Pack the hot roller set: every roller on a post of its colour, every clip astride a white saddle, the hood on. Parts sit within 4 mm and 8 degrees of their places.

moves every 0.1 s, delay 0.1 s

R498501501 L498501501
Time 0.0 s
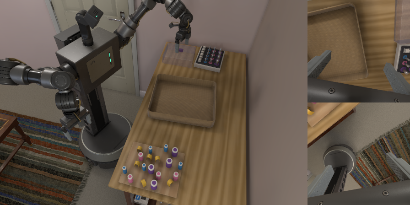C549 R413722399500600500441500419110e349648421 L547716557501600500559499580110e502646608

R498499501 L498499501
R498494501e516493497 L498494500e506495484
R499487501e516486497 L497487500e506488485
R499481501e516479497 L497480501e506481485
R498476501e516476499 L497476501e505478484
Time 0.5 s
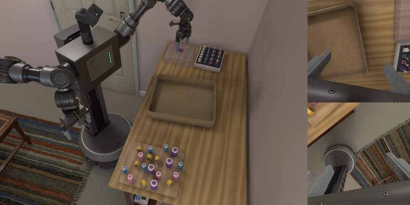C549 R413718399500600500441500419110e349645421 L547712557500600500559500580110e502643608

R498472501e516474500 L498472501e504476482
R498474501e516475499 L498475501e505477483
R498476501e516476498 L498476501e505478483
R498479501e516477497 L498479500e506480484
R498480501e516477497 L498479500e506480484
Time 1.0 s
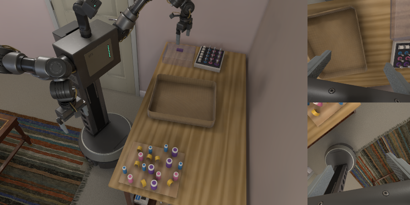C549 R413705399500600500441500419110e349633422 L547699558500600500559500580110e501631608

R498480501e516477497 L497480501e507480484
R498478501e516477497 L497479501e507479484
R498477501e516477497 L498478501e506479484
R498478501e517477498 L498477501e506479483
R498479501e517477498 L498478501e506479483
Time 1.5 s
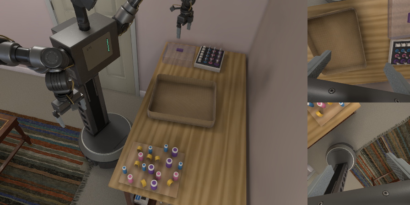C549 R413694399500600500441500419110e349622422 L547688558500600500559500580110e501620608

R498479501e517477497 L497479500e507480483
R498479501e517477496 L497480500e507480483
R498482501e516479495 L497482501e508481485
R498488501e516483494 L498487501e509485486
hold
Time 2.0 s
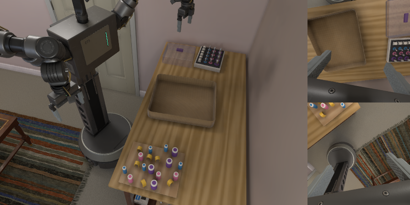C549 R413684399500600500441500419110e349611422 L547677558500600500559500580110e501609608

hold
R499500501
hold
hold
hold
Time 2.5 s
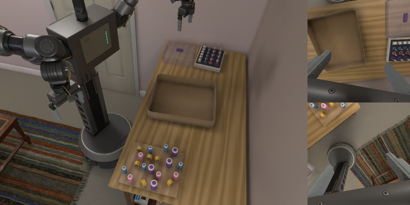C549 R413683399500600500441500419110e349609421 L547677557500600500559500580110e502607609

B503500503
B511500515
B524501533
R503502500 L501502500 B538502551
L505504501 B548503562
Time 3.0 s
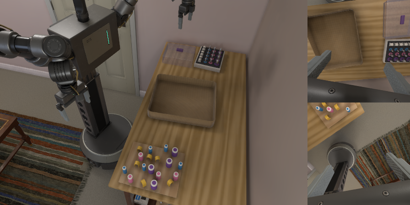C549 R425682397501600500446500416110e357609417 L549675564501600500554499584110e503607611

R508502500 B552503566
B552503567
B548503562
B540502553
B527501536
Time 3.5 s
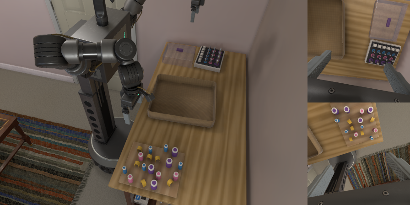C549 R484683397499600500467500406110e410609401 L566677588500600500534500594110e507607623

L497500499 B514501517
R499503497 L500501496 B504501501
R498502495 B499501487
B499501477
R497501498 L499500497 B499501466
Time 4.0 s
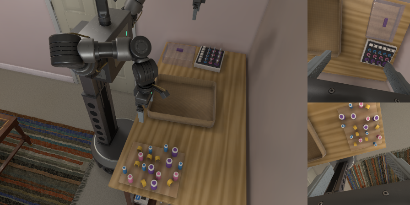C549 R491683397500600500469500405110e427608399 L569677590500600500531500595110e511607623

B499500457
R496500501 L497500500 B500500448
B500500440
R494500500 B500500431
L496500498 B500500425
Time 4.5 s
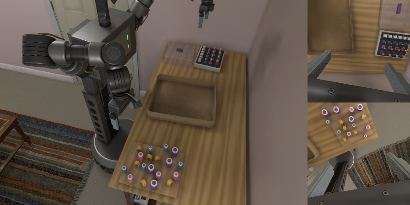C549 R470683388500600500455500411110e404608400 L576677567500600500545500589110e524607608

B501500420
R499501500 B501500417
R498501501 L499501500 B501500415
B500500414
B500500415
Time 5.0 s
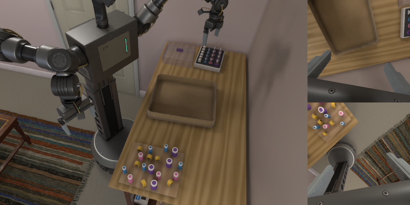C549 R423683380500600500430500429110e368609410 L580677517500600500571500571110e541607576

B500500416
B500500420
B500500424
B500500431
R500500502 B501500437
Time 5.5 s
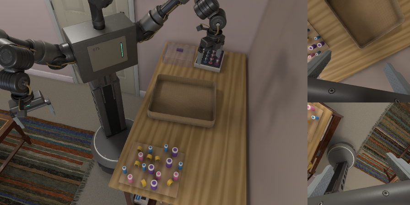C549 R380683386500600500413500451110e335609430 L568676473500600500588500548110e549607540

R500500502 B501500445
L499500503 B500500453
L500501502 B499500462
R500501502 L500501503 B499500473
R500500502 B499500485
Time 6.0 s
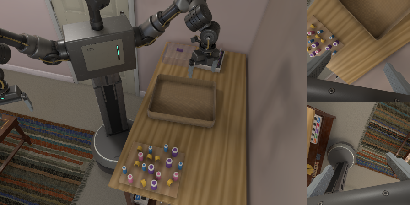C549 R356683395500600500406500467110e318609448 L556676448500600500595500532110e548607516

R502500502 L501501504
hold
hold
L499501501
hold
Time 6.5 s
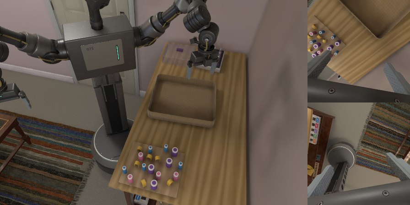C549 R354683396500600500405500469110e316608451 L556677447500600500595500531110e548607513

R497501501
hold
hold
hold
hold
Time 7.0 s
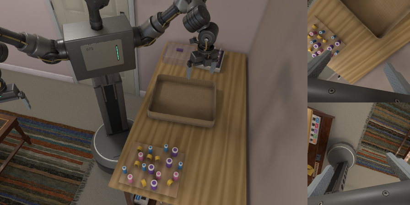C549 R354683396500600500405500469110e316608450 L555676447500600500595500531110e548607513

B505500496
B512500490
B516500487
B510500490
hold
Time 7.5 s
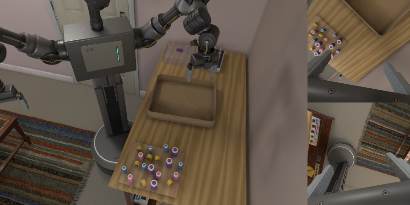C549 R352682394500600500404500471110e316608449 L555676440500600500596500529110e549607507

hold
hold
hold
hold
hold
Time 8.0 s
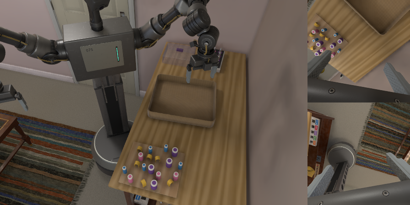C549 R352682395500600500404500471110e316608448 L554676440500600500596500528110e548607504

hold
hold
hold
hold
hold
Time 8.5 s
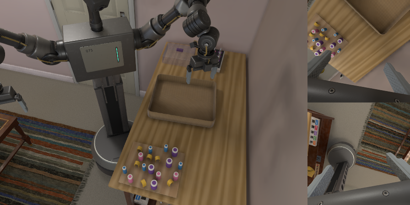C549 R352683394500600500404500471110e316608448 L554676439500600500596500528110e548607504

L501501500499501500500
L502500500499503500500
L503498503498505500500
L505497505496507501500
L508496506495509501500
